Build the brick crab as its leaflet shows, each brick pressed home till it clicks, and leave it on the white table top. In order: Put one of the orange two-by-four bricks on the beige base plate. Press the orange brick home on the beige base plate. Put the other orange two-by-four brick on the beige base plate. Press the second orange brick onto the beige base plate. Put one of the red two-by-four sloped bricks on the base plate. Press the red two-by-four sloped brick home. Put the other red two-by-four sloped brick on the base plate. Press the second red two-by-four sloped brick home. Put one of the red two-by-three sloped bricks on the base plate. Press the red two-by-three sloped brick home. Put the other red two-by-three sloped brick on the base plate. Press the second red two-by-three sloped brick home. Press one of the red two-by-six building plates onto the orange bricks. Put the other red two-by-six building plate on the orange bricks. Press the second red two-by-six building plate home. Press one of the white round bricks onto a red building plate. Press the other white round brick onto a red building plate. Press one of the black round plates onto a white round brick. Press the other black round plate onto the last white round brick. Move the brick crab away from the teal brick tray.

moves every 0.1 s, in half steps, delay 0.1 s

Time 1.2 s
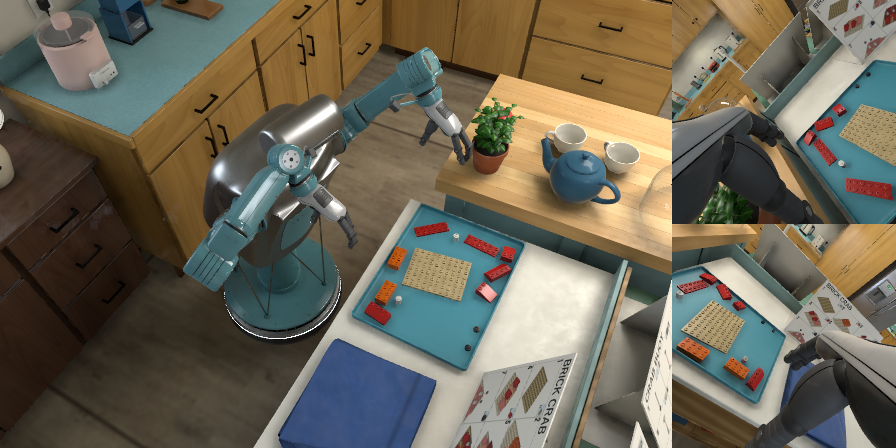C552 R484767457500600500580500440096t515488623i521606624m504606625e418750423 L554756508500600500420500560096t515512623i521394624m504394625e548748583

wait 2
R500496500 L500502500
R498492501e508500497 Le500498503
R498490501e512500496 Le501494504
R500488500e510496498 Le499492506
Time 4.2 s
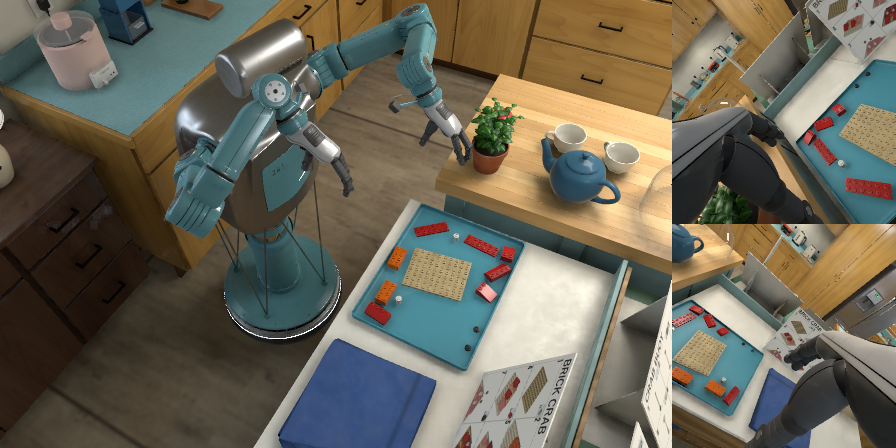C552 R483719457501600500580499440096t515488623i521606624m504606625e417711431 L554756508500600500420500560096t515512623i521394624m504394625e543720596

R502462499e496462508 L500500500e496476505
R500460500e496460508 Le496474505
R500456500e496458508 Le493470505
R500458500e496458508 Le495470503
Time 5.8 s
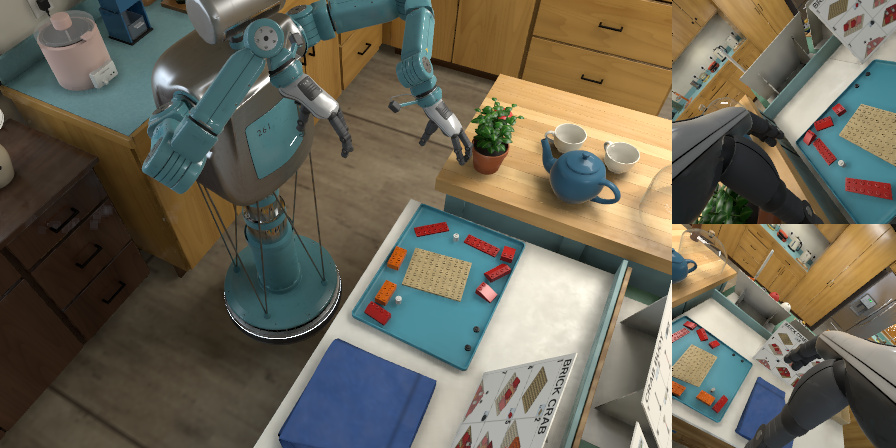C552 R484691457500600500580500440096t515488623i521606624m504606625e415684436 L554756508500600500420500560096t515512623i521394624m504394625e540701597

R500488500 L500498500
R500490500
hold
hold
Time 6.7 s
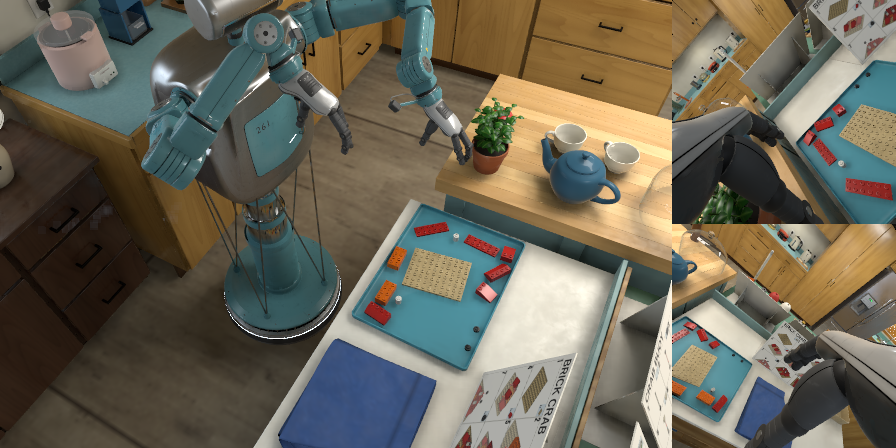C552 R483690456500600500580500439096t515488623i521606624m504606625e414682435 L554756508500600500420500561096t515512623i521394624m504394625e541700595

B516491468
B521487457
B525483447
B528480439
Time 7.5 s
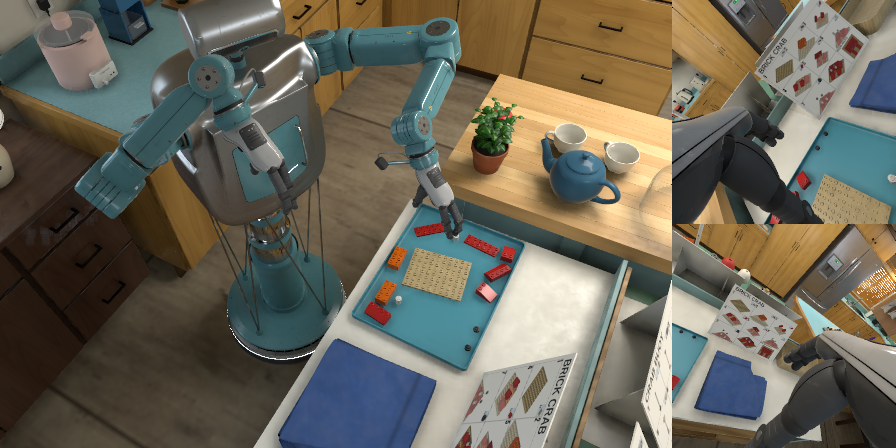C552 R455690416500600500556500417096t515488623i521606624m504606625e379682417 L538756442500600500444500583096t515512623i521394624m504394625e553700524

B535475425
B533476428
B531478433
B528481439
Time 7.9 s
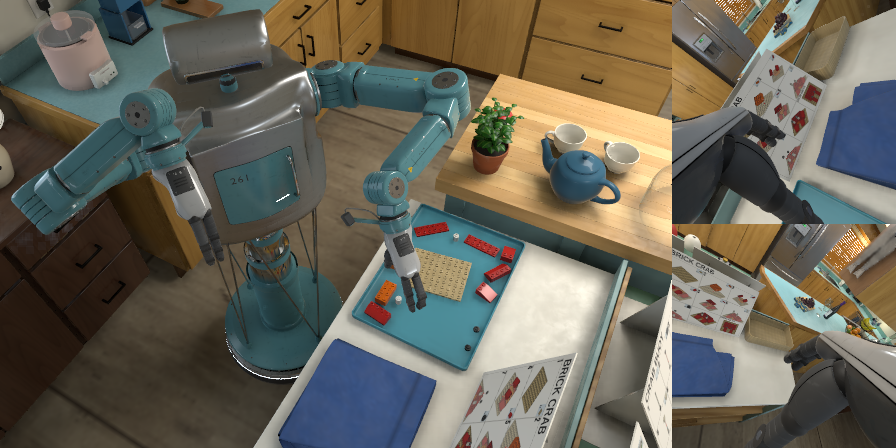C552 R426690393500600500536500407096t515488623i521606624m504606625e354682412 L514756400500600500464500593096t515512623i521394624m504394625e547700478

B525484447
B521486457
B516490467
B510494478
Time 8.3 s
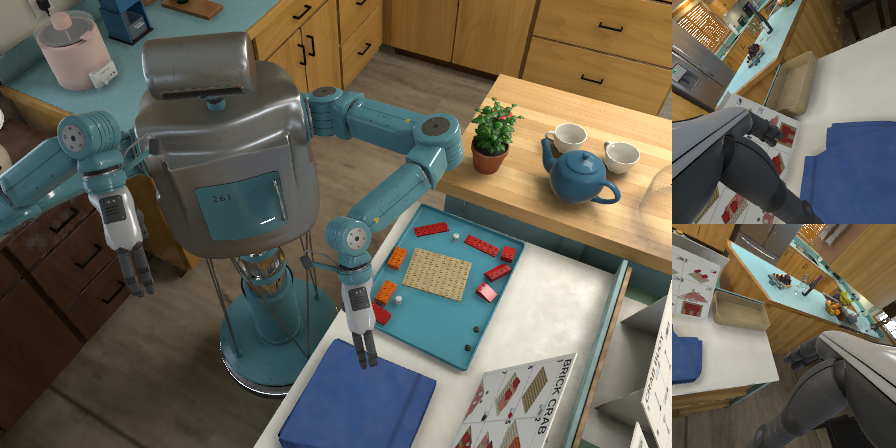C552 R405690382500600500522500402096t515488623i521606624m504606625e338682412 L493756376500600500478500598096t515512623i521394624m504394625e538700450

B504497490
hold
hold
hold
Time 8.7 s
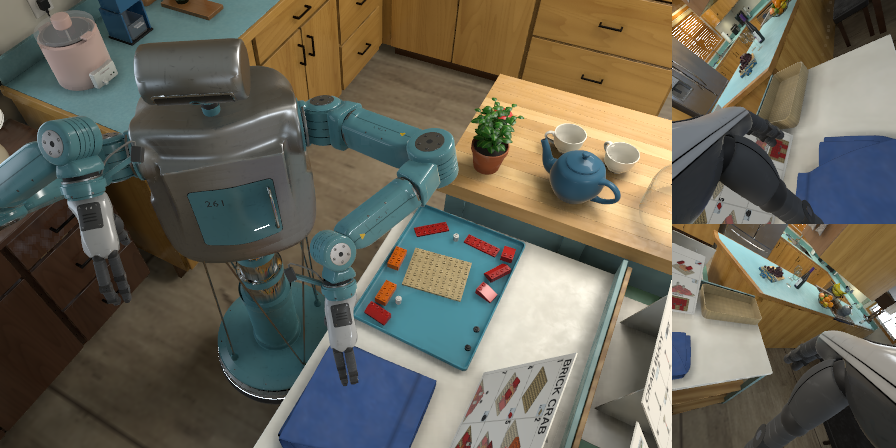C552 R401690381500600500519500402096t515488623i521606624m504606625e336682412 L488756372500600500481500598096t515512623i521394624m504394625e537700447

hold
hold
hold
hold
Li499500500m500504500
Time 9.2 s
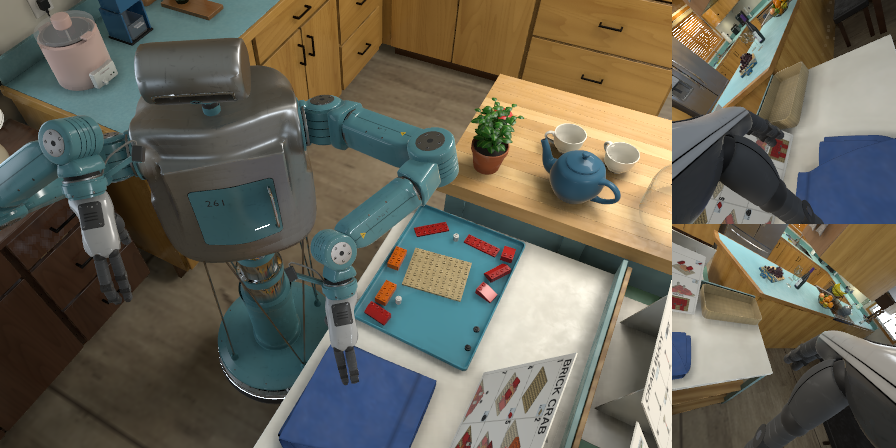C552 R401690381500600500519500402096t515488623i521606624m504606625e336682412 L488756372500600500481500598096t515512623i521394624m504394625e537700447

Li498500500m500524497
Li496500500m501550480
Li495500500m502554456
Lm501534457
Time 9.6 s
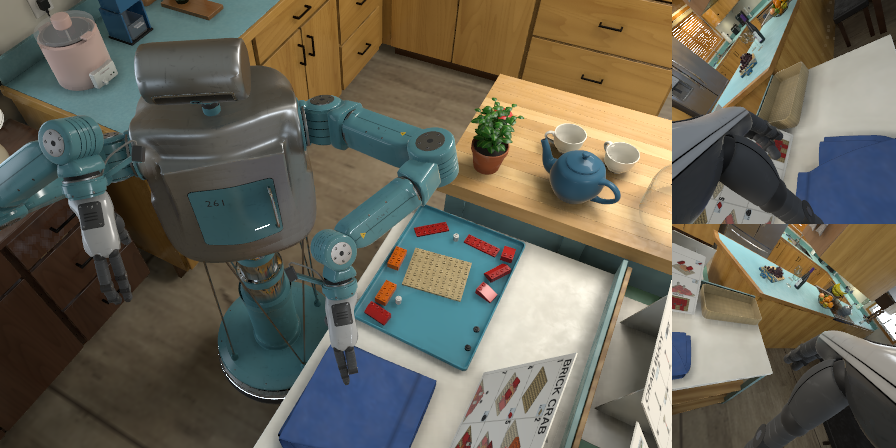C552 R401690381500600500519500402096t515488623i521606624m504606625e336682412 L488756372500600500481500598078t515512623i517394624m505444604e537700447

Lm501512474
hold
Lm501501495
hold
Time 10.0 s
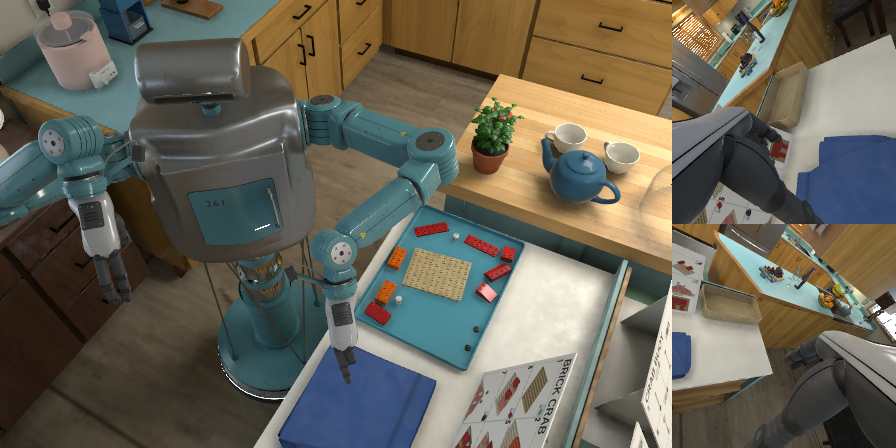C552 R401690381500600500519500402096t515488623i521606624m504606625e336682412 L488756372500600500481500598071t515512623i515396624m506456577e537700447

L497500500
L491504501500504500500m500500499
L482506503499508498500e498512494
L472510502499512498500e495520486
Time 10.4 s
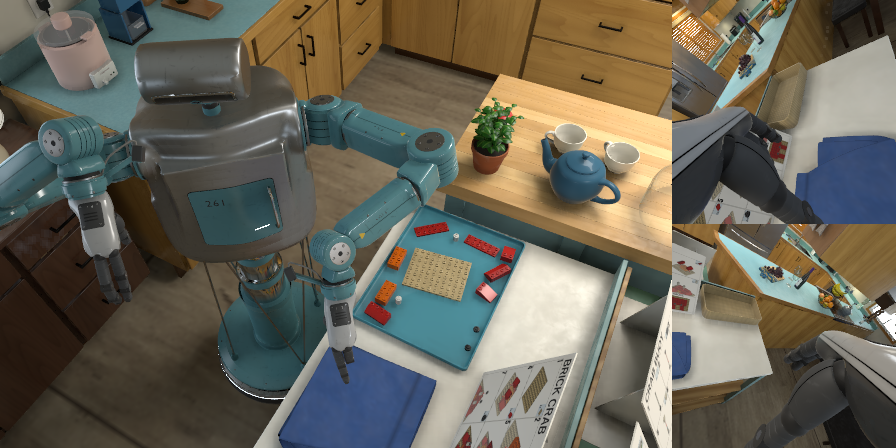C552 R401690381500600500519500402096t515488623i521606624m504606625e336682412 L487756372500600500484500599071t515512623i515396624m506456575e537701446

L461514503499514498500e492528486
L452514505499518498500e490532482
L443514509496522498500e485540479
L434518510494524499500e485554479
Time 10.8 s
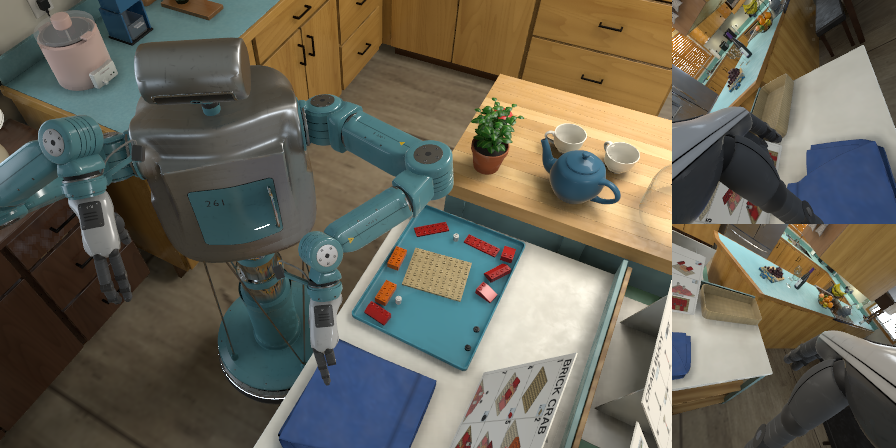C552 R401690381500600500519500402096t515488623i521606624m504606625e336682412 L477759374502600498497502600071t515512623i515396624m506456575e535708443

L429514511494526502500e483560480
L426512513492526503500e479566481
L425506516489524505500e477574484
L428502516487522509500e476582490
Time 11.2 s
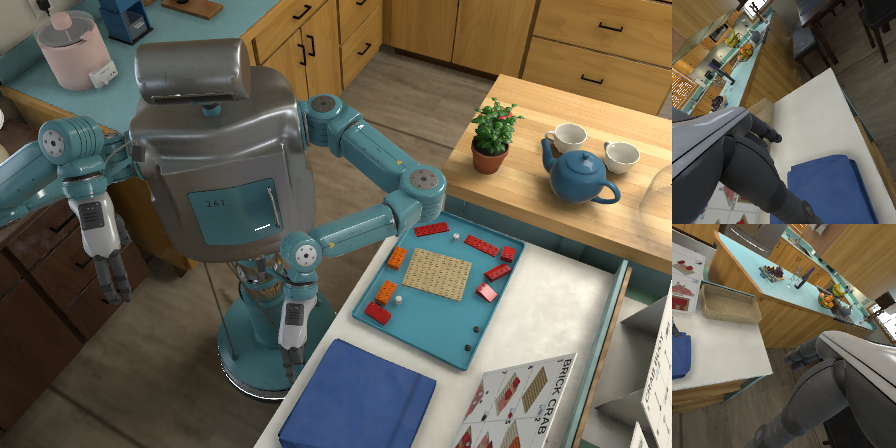C552 R401690381500600500519500402096t515488623i521606624m504606625e336682412 L461762376499600492515508599071t515512623i515396624m506456575e530722439

L435498516485520510500e473588497
L444492515485516513500e471594504
L458488513486510515500e466598511
L472488510484502516500e463600521
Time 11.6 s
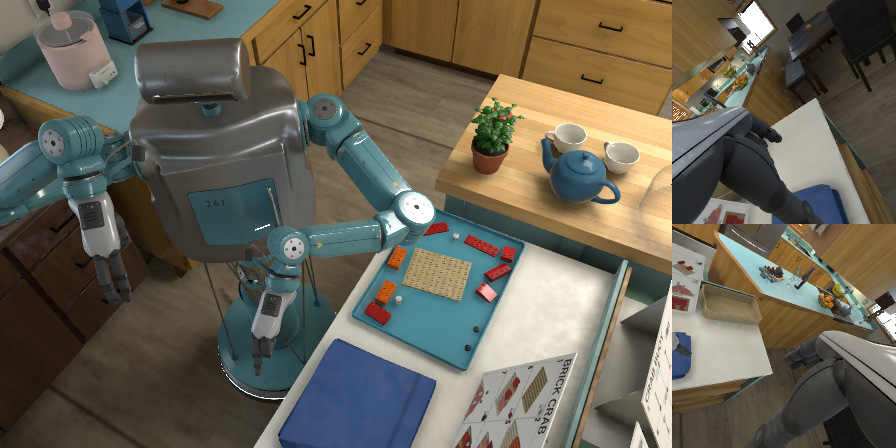C552 R401690381500600500519500402096t515488623i521606624m504606625e336682412 L449760379489598482525520595071t515512623i515396624m506456575e524742439

L492488506484496516500e463598531
L515492504487488516500e460598540
L536500502492482516500e460596550
L556510502495476513500e458590559
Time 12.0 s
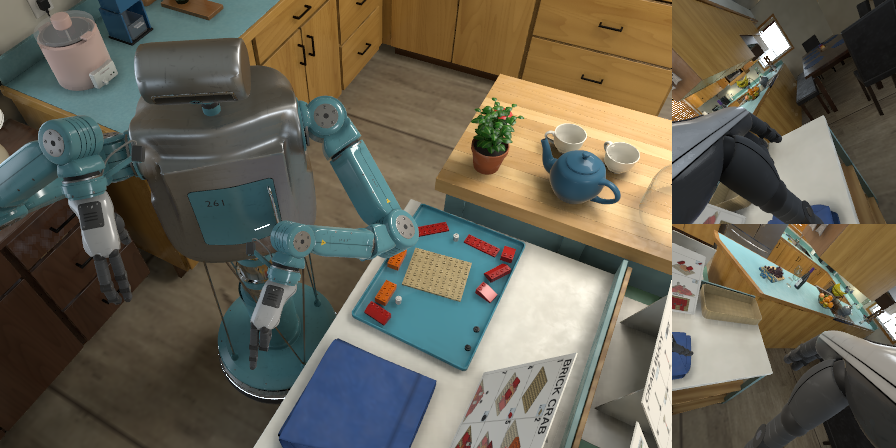C552 R401690381500600500519500402096t515488623i521606624m504606625e336682412 L451758379479594472515531594071t515512623i515396624m506456575e516762447

L573522507498470511500e457584567
L590536513501464509500e456578573
L601550522506460505500e456570577
L609562533511458502500e456560580
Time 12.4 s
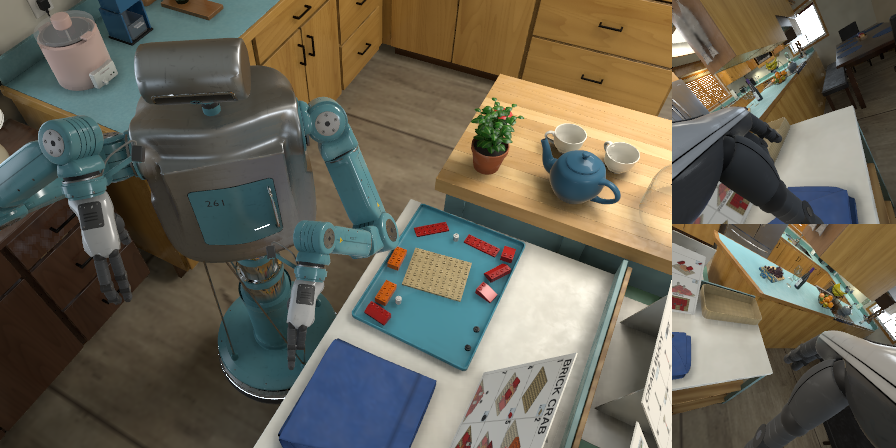C552 R401690381500600500519500402096t515488623i521606624m504606625e336683412 L469765382479592468489530595071t515512623i515396624m506456575e507779463

L611568547516458498500e457548582
L610574559519460496500e459540580
L604576568521460495500e462532578
L596572577523462494500e466524573
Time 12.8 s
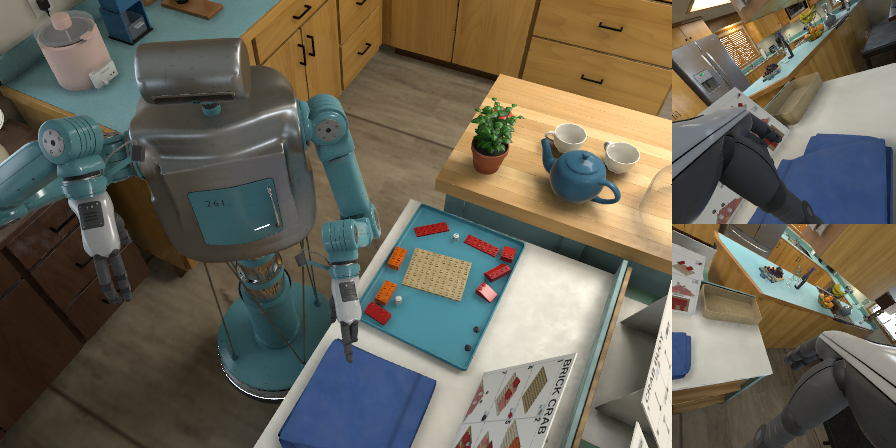C552 R401690381500600500519500402096t515488623i521606624m504606625e336682412 L493781394488596476461518590071t515512623i515396624m506456575e498788481

L586566581524466493500e468516566
L575560582524470493500e471512560
L562550578523474494500e475508552
L551540569520478493500e479504544
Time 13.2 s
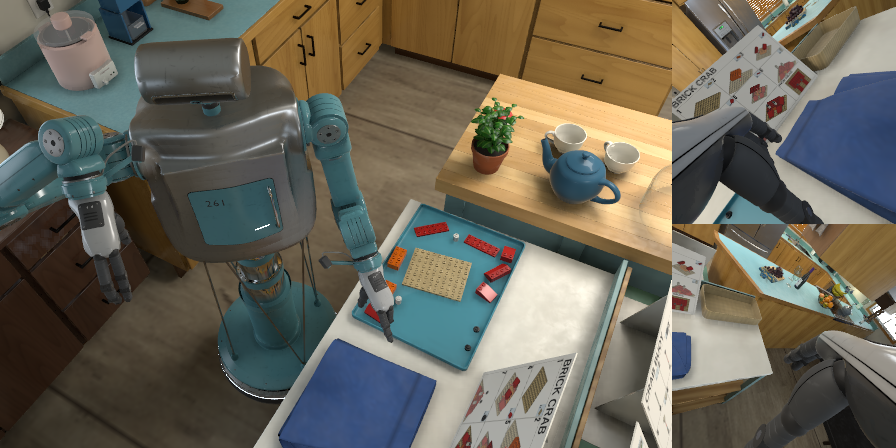C552 R401690381500600500519500402096t515488623i521606624m504606625e336682412 L510794412496599491442506581071t515512623i515396624m506456575e492791494

L540530557515482494500e484502533
L528522544512488496500e488500525
L517512527508494497500e493500515
L506506513503496498500
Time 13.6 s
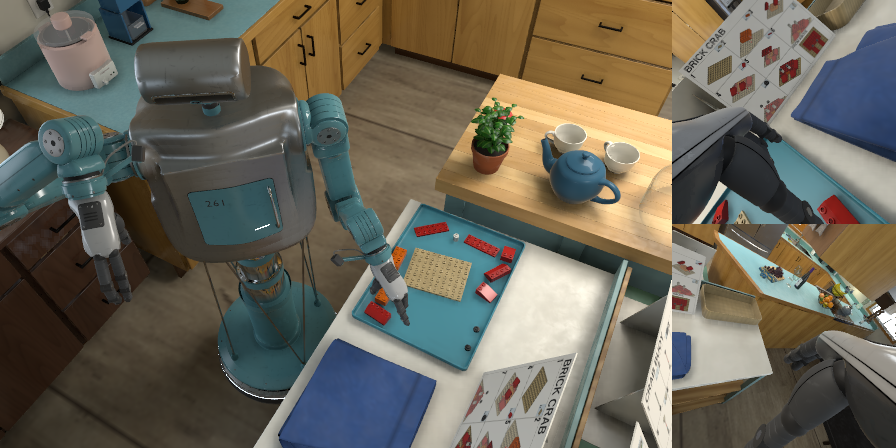C552 R401690381500600500519500402096t515488623i521606624m504606625e336682412 L517799423500600499435500576071t515512623i515396624m506456575e489791500

L502502503502498499500
hold
hold
L500500500500502500500i500502500
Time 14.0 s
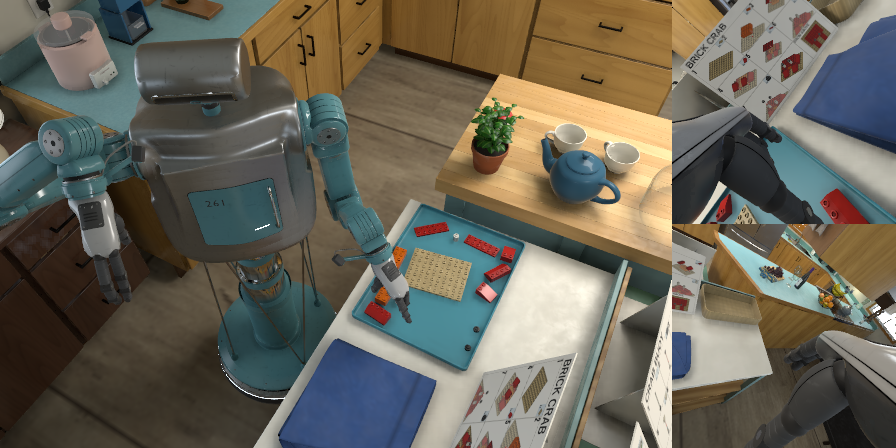C552 R401690381500600500519500402096t515488623i521606624m504606625e336682412 L517799423500600500434500575071t515512623i515396624m506456575e489791501

L508502504500512500500t500494501i500506501e531494520
L518508515500524500500t500489501e557488543
L530516533500538500500t500492501e565480572
L537518552501550502500t500494500e558470596
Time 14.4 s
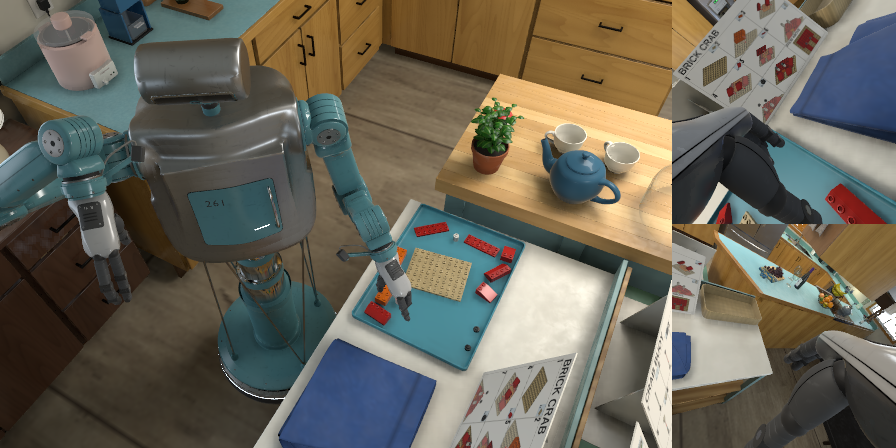C552 R401690381500600500519500402096t515488623i521606624m504606625e336683412 L520801426500600500448500585057t515503624i515406627m506456575e499789509

L534520579500558503500t500497500
L524520600498562501500i500496498
L505520614498564501500i500496498
L488520618500564500500t500495501m500500499e495414628
